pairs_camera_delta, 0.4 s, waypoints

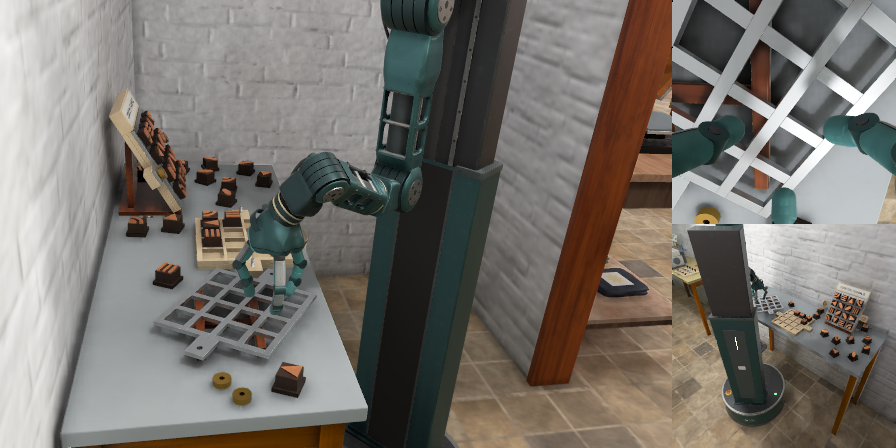R -113 123 1082, -11 91 39, 96 20 -20, 61, tips 0 -39 153, 33 19 153, -34 20 153. Base. Camera 637, 9 -91 -41

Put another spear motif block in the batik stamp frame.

position x=+47 y=+76 z=-133 rotation rx=+2.8 ry=-16.1 rz=-8.1 grip=+1 thumb thumb_x=+0 thumb_y=+0 thumb_z=+0 index index_x=+0 index_y=+0 index_z=+0 middle middle_x=+0 middle_y=+0 middle_z=+0 | base forward=+0 left=+0 turn_left=+0.0
